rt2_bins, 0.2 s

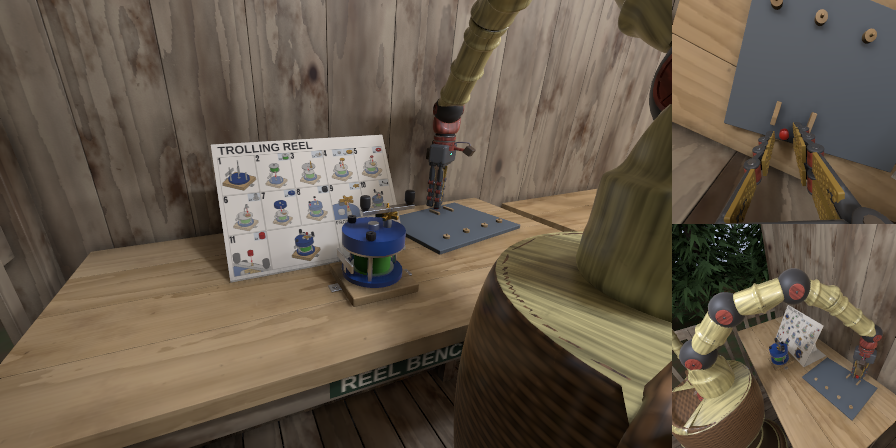R 629 -410 43, 1 1 -100, -26 96 1, 30. Camera 9 408 361, 77 -52 -38, -56 -83 -1

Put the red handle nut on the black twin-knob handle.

0 127 128 124 127 129 128 242
